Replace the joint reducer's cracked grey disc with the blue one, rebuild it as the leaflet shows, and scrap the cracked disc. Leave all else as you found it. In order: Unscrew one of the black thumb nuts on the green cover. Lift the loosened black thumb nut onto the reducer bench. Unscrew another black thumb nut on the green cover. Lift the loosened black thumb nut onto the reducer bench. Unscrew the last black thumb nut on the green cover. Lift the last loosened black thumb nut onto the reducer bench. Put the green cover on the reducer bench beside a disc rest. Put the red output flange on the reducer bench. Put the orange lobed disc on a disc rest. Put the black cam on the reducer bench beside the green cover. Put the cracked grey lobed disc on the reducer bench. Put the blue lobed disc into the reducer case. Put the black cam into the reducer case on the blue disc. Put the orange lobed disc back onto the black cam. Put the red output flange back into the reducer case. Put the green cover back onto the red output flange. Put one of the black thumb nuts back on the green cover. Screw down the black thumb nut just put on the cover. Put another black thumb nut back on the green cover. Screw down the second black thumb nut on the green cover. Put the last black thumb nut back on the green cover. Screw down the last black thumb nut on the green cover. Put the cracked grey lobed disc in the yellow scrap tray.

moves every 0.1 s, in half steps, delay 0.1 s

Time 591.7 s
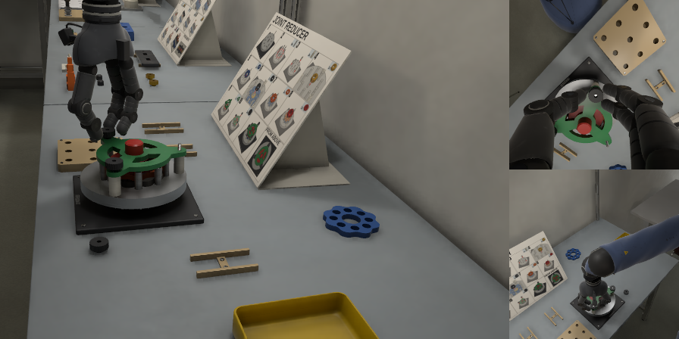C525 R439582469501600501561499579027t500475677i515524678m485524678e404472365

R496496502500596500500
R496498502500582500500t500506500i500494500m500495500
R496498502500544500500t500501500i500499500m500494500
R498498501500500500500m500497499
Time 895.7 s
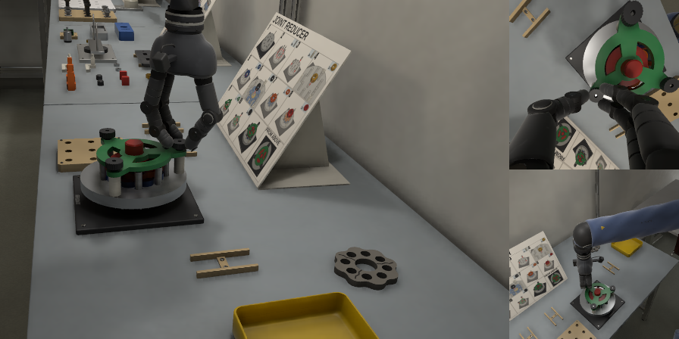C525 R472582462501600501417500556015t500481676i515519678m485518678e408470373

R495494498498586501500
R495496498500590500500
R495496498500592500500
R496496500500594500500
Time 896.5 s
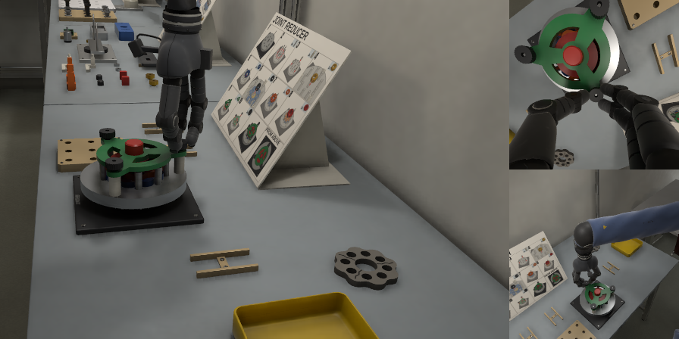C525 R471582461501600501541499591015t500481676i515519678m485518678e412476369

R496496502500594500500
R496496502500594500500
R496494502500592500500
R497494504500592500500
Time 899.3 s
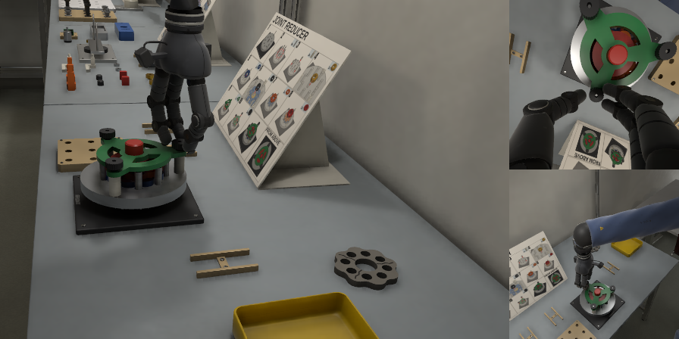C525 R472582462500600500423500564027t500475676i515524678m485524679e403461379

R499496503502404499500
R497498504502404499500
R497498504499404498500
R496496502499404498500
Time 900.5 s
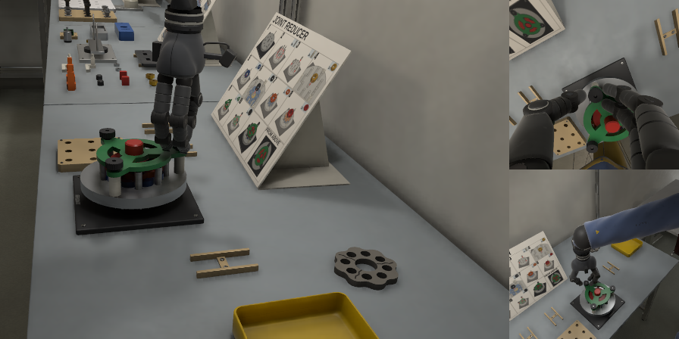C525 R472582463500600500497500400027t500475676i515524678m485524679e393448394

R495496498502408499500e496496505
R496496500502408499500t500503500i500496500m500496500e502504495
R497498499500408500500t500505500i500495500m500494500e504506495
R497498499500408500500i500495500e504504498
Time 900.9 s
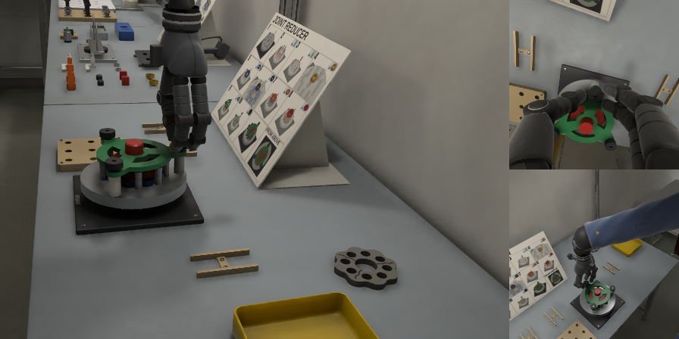C525 R471582463501600500563500423024t500476676i515522678m485523679e392447394

R496496500500432500500t500505500i500495500m500494499e507506492
Rt500499500i500495500m500494500e513514482
R497496499500516500500t500502499i500498499m500497499e527530466
R498496501500552500500t500505498i500495498m500495498
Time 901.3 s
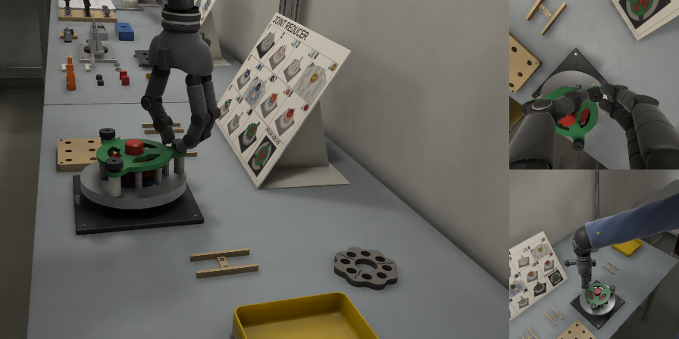C525 R471582462501600500587499451018t500478677i515519679m485518679e394450390

R498498501500572500500t500510497i500493497m500493497
R497496504500582500500t500511496
R499496503500592500500t500511496i500493497m500493497
R501498502500596500500
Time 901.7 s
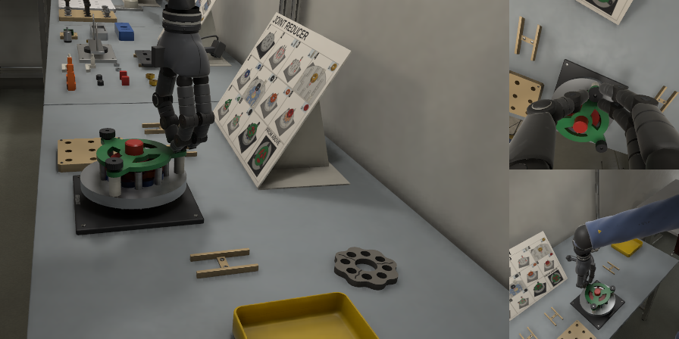C525 R471582463501600501547500412016t500480676i515518678m485517678e398454385

R500496500498598501500m500492497
R500496500498600501500
R500496500499598498500
R500496500499596498500
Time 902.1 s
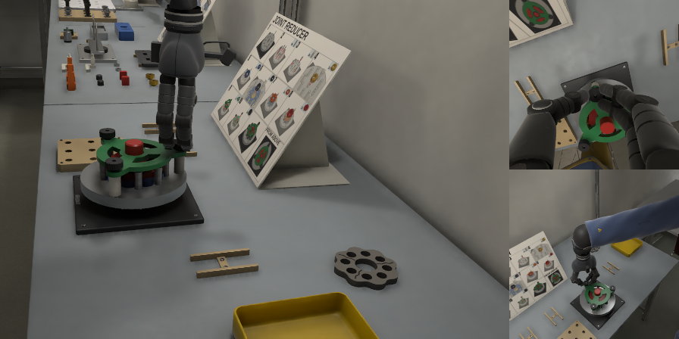C525 R472582463500600501474501403015t500480676i515517678m485517678e401459381

R500496500500596500500
R500496500500598500500
R499496498498598501500
R499496498498596501500
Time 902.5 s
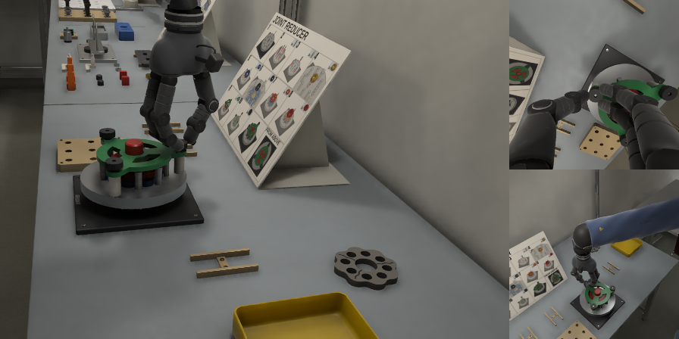C525 R472582463501600501416501446015t500480676i515518678m485518678e405464378

R499496498500598500500
R498496496500594500500
R498496496500594500500
R499496498498594501500
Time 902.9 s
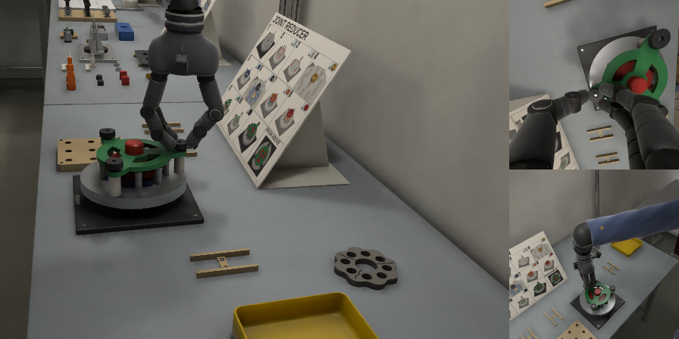C525 R472582462501600501401500517015t500481676i515518678m485518678e408468374

R496496497498592501500e511512494
R496496497500590500500e503506496
R496494497499588498500
R496494497500588500500
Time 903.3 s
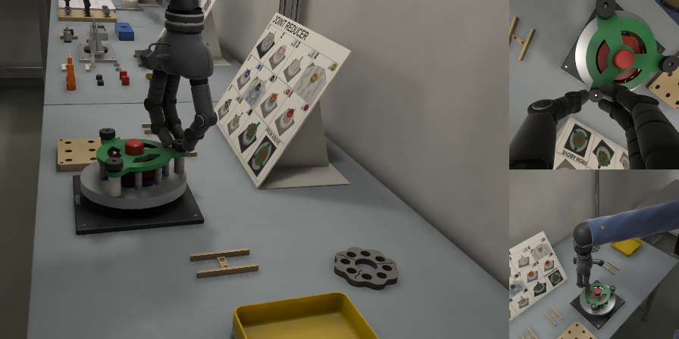C525 R472582462501600501435500576015t500481676i515518678m485518678e408470373

R496496500500592500500
R496496500500592500500
R496496500500592500500
R496496502500592500500t500507498m500490497
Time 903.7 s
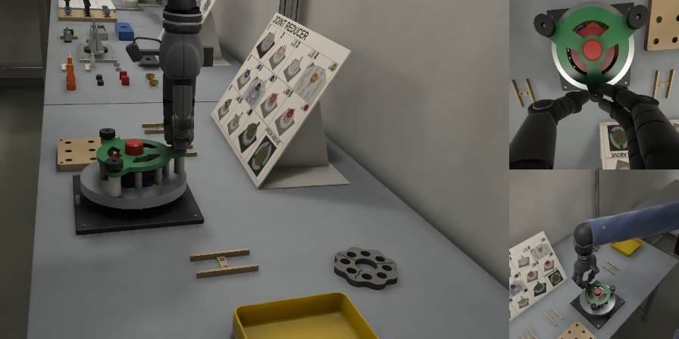C525 R472582461501600501500499600015t500482676i515518678m485519678e411474370

R498496501500594500500
R498496501500594500500
R496496502500594500500
R496498502500594500500t500506498i500496499m500496498
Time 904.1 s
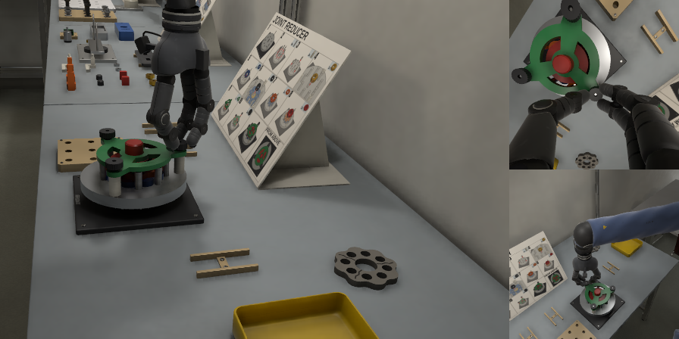C525 R471582462501600501565499576012t500481676i515516677m485516678e413477369

R496500502500594500500t500502499i500500501m500498499
R496502502500594500500
R496502502500582500500
R498502501500544500500t500501500i500500499
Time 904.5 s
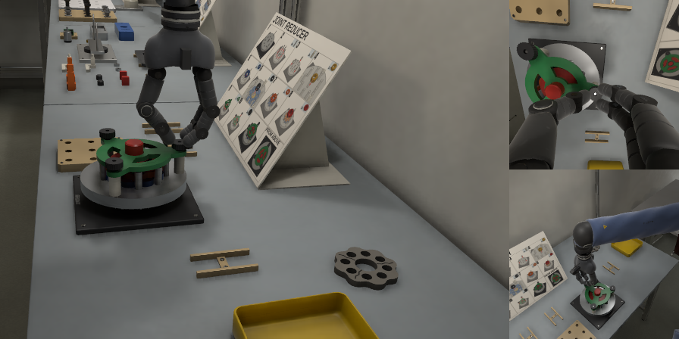C525 R471581462501600501599499516010t500483675i515515677m485515677e414479368

Rt500499501i500502500m500501500e497496504
Rt500497500i500503500m500502500
R496502502500500500500t500496500i500505500m500504500
Rt500494500i500506500m500507500
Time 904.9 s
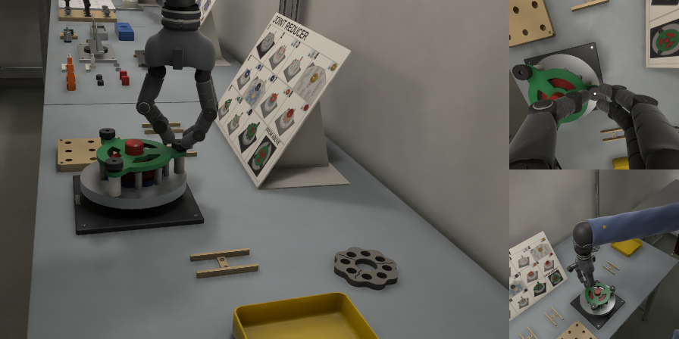C525 R471581462501600500600499503012t500482675i515516676m485516677e414478369

Rt500493501i500508501m500507501
Rt500493501m500506501
R496490500t500493501i500507502m500507501e495490503
R496480500i500505501e484476508
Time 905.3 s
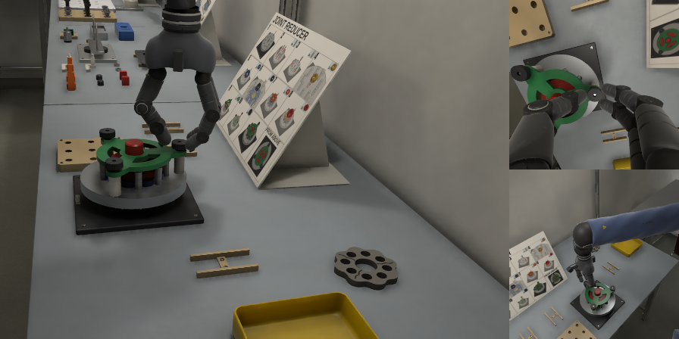C525 R471582462501600501600499503027t500474676i515524677m485523678e413477369

R496466502t500498500e473464514
R498458501m500502500e473468514
R497458499
R497466499
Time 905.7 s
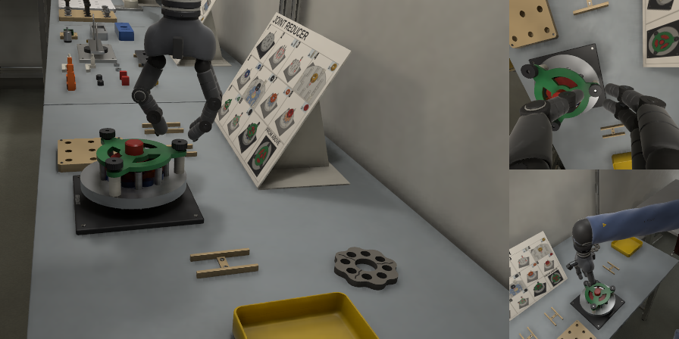C525 R471575462501600501600499503035t500471676i515528678m485527678e407470372

R498478501
hold
hold
R496498500
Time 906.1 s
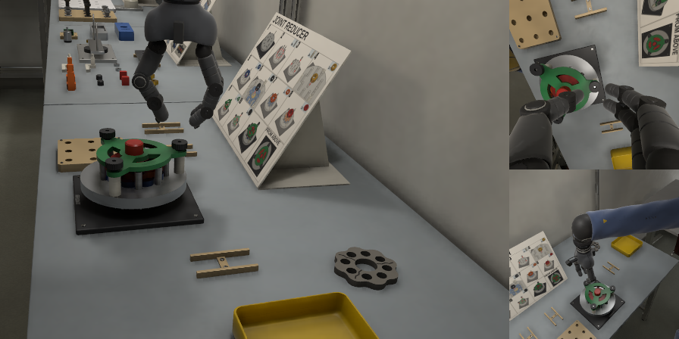C525 R471571462501600501600499504035t500471676i515528678m485528678e406469372

Rm500501500
Rt500492503i500508502m500508502
Rt500477506i500526505m500526505
Rt500453504i500548503m500548503
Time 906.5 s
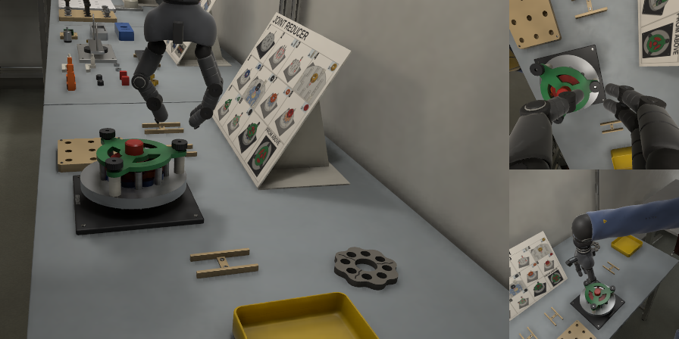C525 R471571462501600501600499503043t500467678i515532679m485532679e406469372

Rt500447498i500551499m500551499
Rt500462495i500534496m500534496
Rt500480495i500520495m500520495
Rt500491497
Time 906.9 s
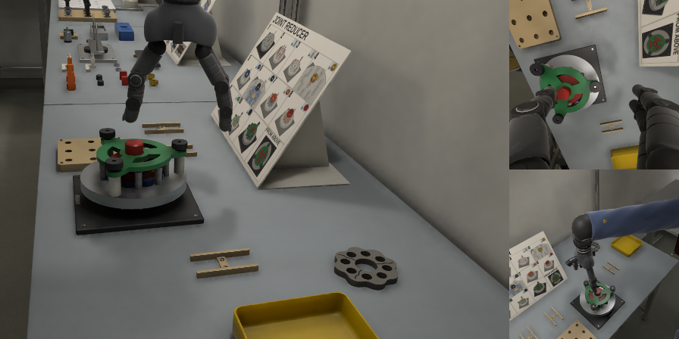C525 R471571462501600501600499504149t500413679i515584680m485584680e406469372

hold
R500496500t500502499i500498499m500498499
R508500494500496500500t500513500i500488500m500488500
R520504487500494500500i500488500
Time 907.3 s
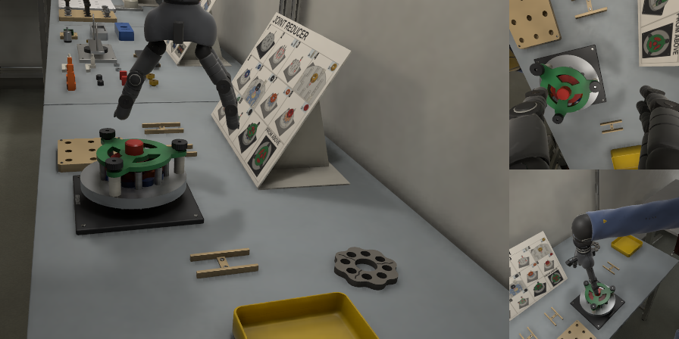C525 R471571462501600501600499504152t500409677i515588678m485588678e406469372

R534508478500492500500t500511500i500489500m500489500
R543510471500490500500t500508500i500489500m500490500
R550510470499490498500t500506500i500489500m500489500
R550510470499490498500t500506500i500489500m500489500
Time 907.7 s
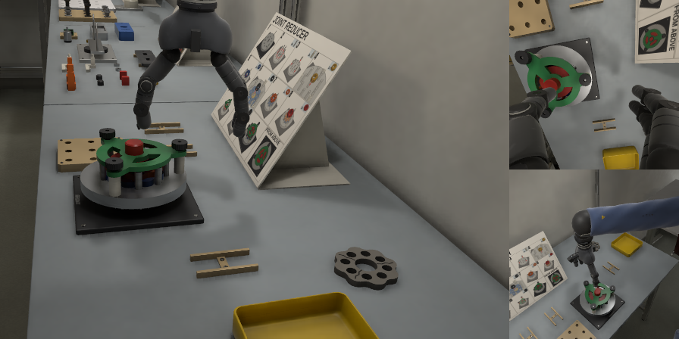C525 R480574456500600501599500511126t500424677i515572678m485573679e409471373

R547510469499490498500t500506500i500489500m500489500
R547510469499490498500t500507500i500489500m500489500
R550510470499488498500t500508500i500489500m500489500
R550510470499488498500t500508500i500489500m500489500
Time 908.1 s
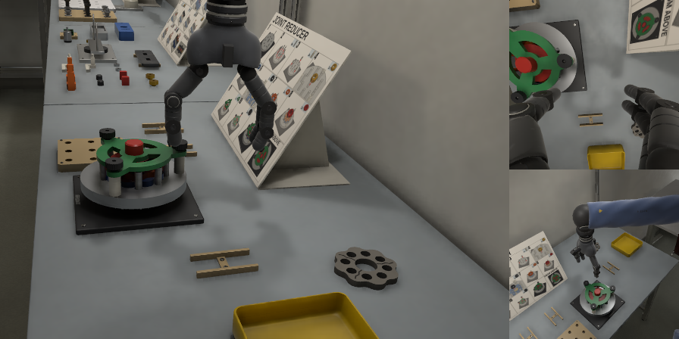C525 R491577449500600501598500519105t500432677i515559678m485559679e412472374

R547510469501488497500t500509499i500488498m500489499
R547512469501488497500t500509499i500495500m500495499
R549512468499488498500t500509499i500495498m500495499
R550510470499488498500t500509500m500496498
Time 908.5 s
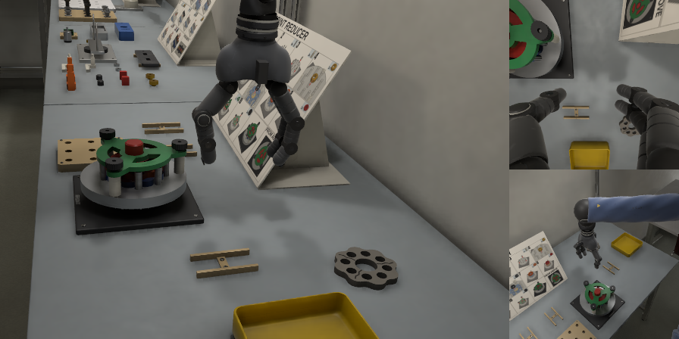C525 R503580442500600501596499528084t500442676i515548677m485549678e415474376

R548512471499488498500t500507500
R548512471501488497500t500502500i500497499m500496499
R549512468501488497500t500502500i500500501m500500499
R549510468498488496500t500502500i500499500m500499500e522506520
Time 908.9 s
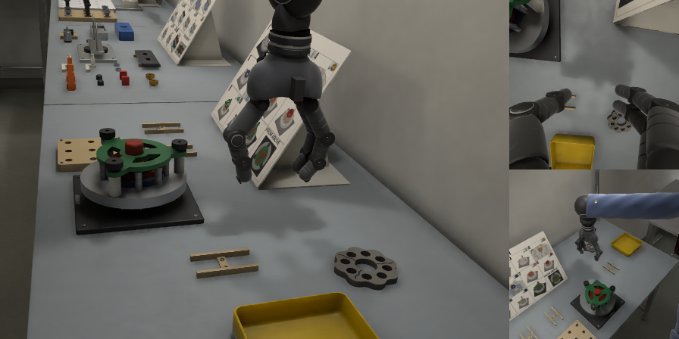C525 R514584435500600501593499537073t500449676i515544676m485544676e419475379

R548510471498488496500t500506500i500496500m500497500e524506524
R548510471499488498500t500501500i500500499m500500501e526512520
R549512468499488498500t500502498i500501500m500502500e528516519
R550512470501488497500e529516521
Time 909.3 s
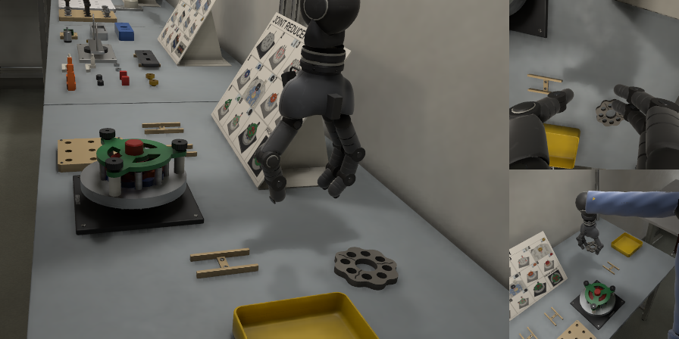C525 R526587428501600501589499546068t500453676i515543676m485543676e424476384

R548512471501490497500
R547510469499490498500i500501500
R547512469499490498500
R548514471501490497500
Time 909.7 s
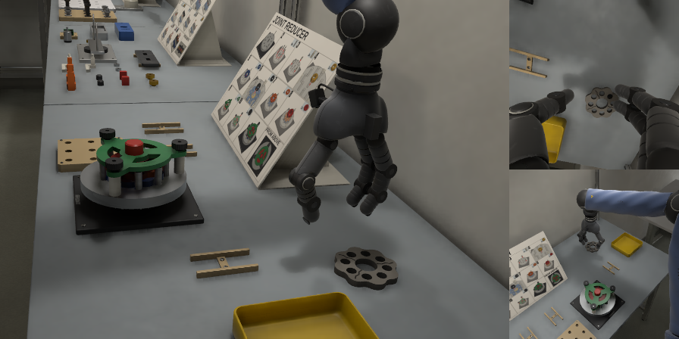C525 R537590421501600501585499553069t500454674i515545676m485546676e430479390

R542518472501492497500
R534520475499494498500
R521516484499496498500
R509512495
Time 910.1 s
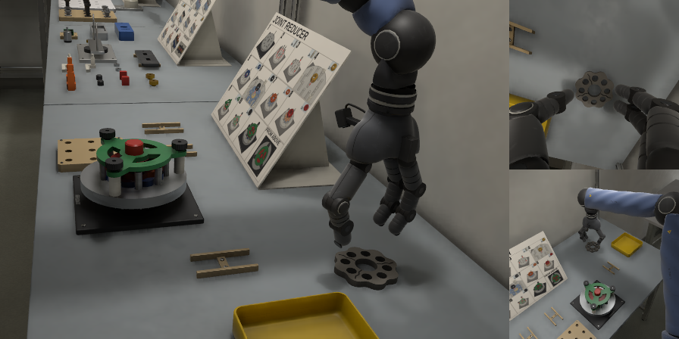C525 R546595415501600501582499558069t500454674i515545676m485546676e435483393

R500506500
R497502499
hold
hold
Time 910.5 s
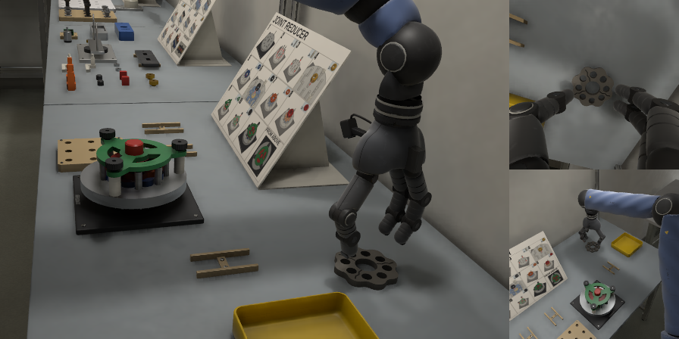C525 R547597415502600501581498558069t500454674i515545676m485546676e436484393

hold
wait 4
R498504501
R498510501
R498512501
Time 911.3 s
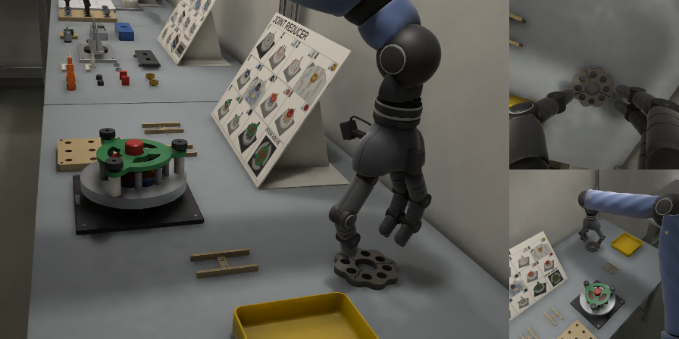C525 R547599415502600501581498558069t500454674i515545676m485546676e436485392

R498512501
R498516501
R496518502
R496516500
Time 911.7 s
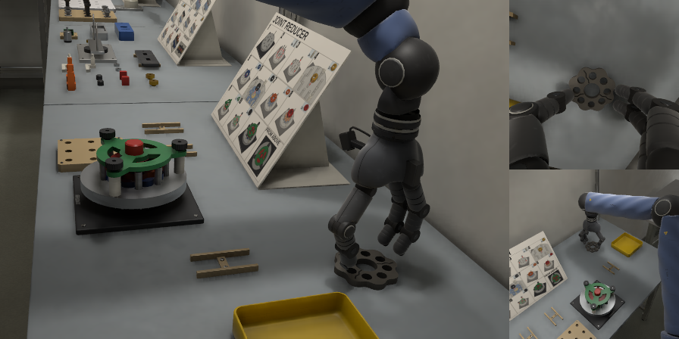C525 R548603415502600501581498558069t500454674i515545676m485546676e437487392

R497510499
R498506501
hold
R496500502
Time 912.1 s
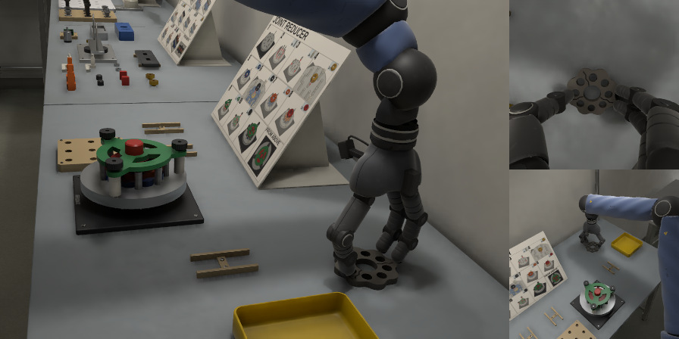C525 R547605415501600501581498558070t500453674i515545676m485546676e438488391

hold
Rt500500501
hold
R498500501t500503496i500496494m500495494
R498506501t500505493i500495493m500494493
R498510501t500505493i500495493m500495493
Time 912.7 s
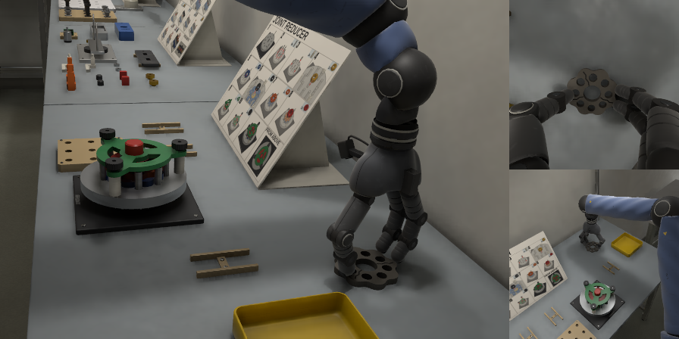C525 R548605415501600501581498558066t500455673i515543673m485543673e438488392

R497508499t500505497i500499500m500498500
R496502500t500509502i500495502m500495502
R496494500t500514501i500491501m500490501
R498490501t500515500i500488499m500488499
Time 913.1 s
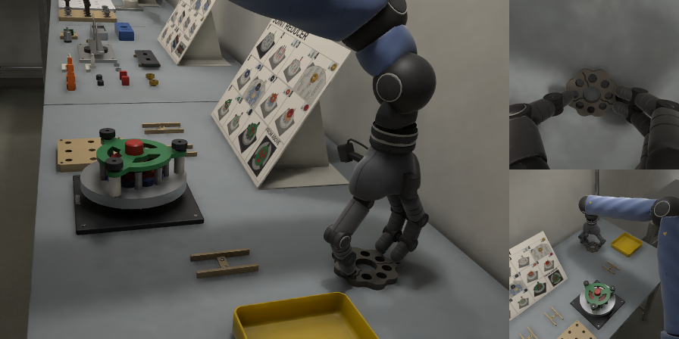C525 R547606415501600501581498558067t500455670i515544672m485544672e438488391

R498486501t500515497i500487497m500487497
R497480499t500516496
R496468500t500516495
R496462502i500489497
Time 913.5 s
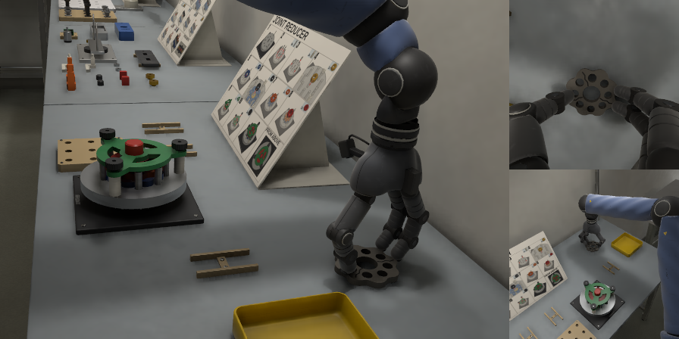C525 R548603415502600501581498558066t500455672i515542672m485543672e437487391

R496472502
hold
hold
hold
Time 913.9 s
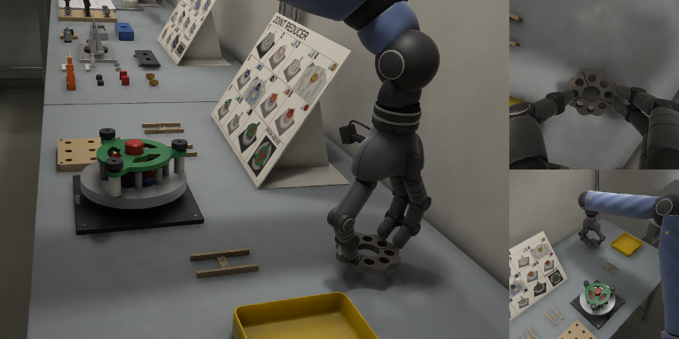C525 R547599415502600501581498558066t500455672i515542672m485543672e436486392

hold
R491492491500492500500
R484490477500486500500
R476486458500482500500
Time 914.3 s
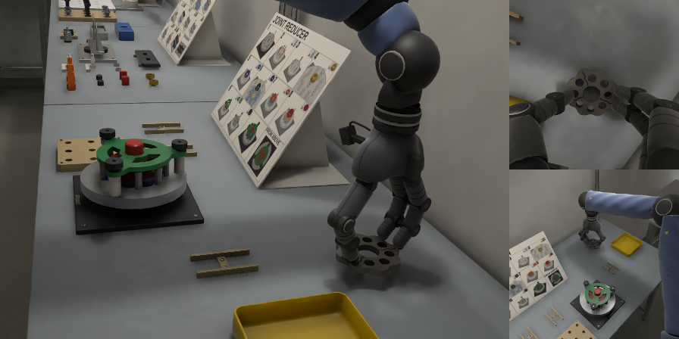C525 R547599413502600501579498561066t500455672i515542672m485543672e435485390

R468482442500482500500e476488476
R459478429500482500500
R452474421498480501500
R452474417498478501500
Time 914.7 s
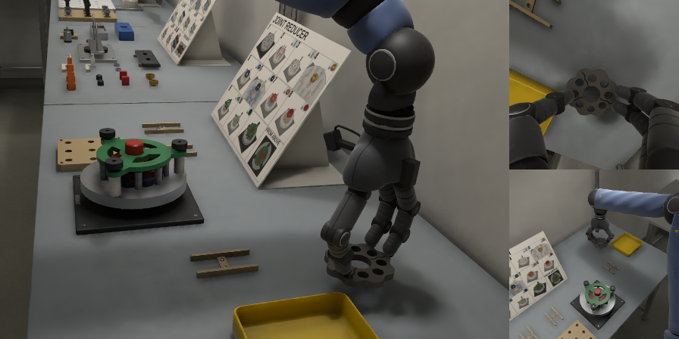C525 R539596400502600502569498572066t500455672i515542672m485543672e426480382

R454476416498478501500
R454478416498480501500
R454478420498480501500
R459480429498480501500
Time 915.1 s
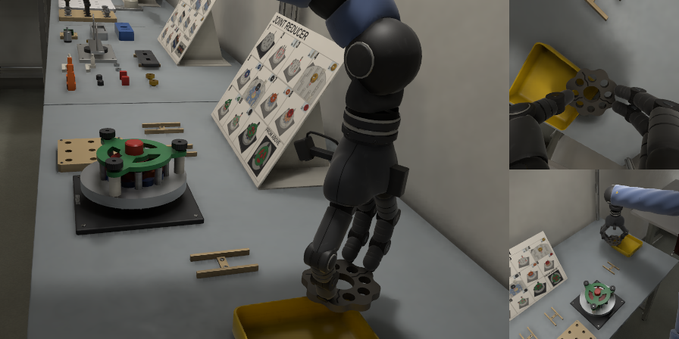C525 R529592381501600501557498582066t500455672i515542672m485543672e415476373

R463484438498482501500e479488491
R470492450498488501500e487492493
R476498463498492501500
R486504478498494501500
